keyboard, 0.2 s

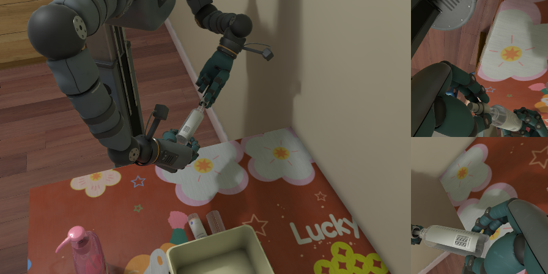R -55 657 614, 5 44 90, 82 50 -29, 27, tips 16 25 124, 23 68 125, 5 66 124, -10 43 56, -22 42 51. L 5 635 733, -42 19 -89, 22 -93 -30, 13, tips 15 -32 124, 23 -59 125, 5 -62 125, -10 -43 56, -22 -42 51. Camera 1490, 0 73 69, 100 0 0

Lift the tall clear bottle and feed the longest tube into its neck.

R> x14 L> a2 f1 s3 x13
